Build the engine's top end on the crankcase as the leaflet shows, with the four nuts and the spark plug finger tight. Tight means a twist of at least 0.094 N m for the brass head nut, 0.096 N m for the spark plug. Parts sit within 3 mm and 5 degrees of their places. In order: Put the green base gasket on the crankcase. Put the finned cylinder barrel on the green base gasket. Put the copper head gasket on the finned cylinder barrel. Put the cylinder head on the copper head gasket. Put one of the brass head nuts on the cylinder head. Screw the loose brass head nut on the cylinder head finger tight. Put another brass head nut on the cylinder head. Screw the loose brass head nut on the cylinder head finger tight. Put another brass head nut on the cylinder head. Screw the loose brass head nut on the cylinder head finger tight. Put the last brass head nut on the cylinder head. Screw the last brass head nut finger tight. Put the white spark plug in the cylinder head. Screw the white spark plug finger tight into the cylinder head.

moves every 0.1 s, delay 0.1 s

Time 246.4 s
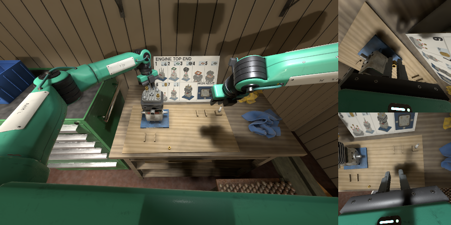C550 R551598343496591541599499513023e634513288 L478629391520596480573499569012e406567331 E502550

L502447487499449499500e470473488
Re498500502 L501449487500450499500e474474487
L501457486500455498500e478476488
Re500504502 L500465486499462498500
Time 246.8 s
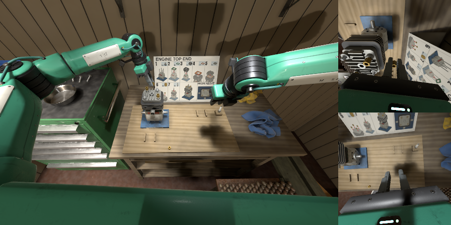C550 R551598343496591541599499513023e634513288 L479607387529596498509499600012e392556326 E502550

L500477488499472499500
L500488491499482500500
L500495495500491500500
hold
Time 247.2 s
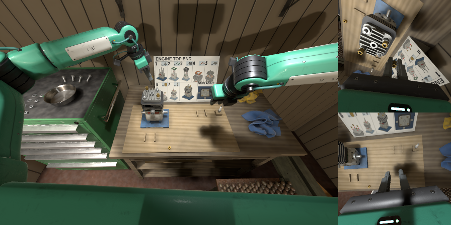C550 R551597343496591541599498513023e634514289 L479596382528595510467500594012e387549323 E502550

hold
hold
L502500495
L505501491
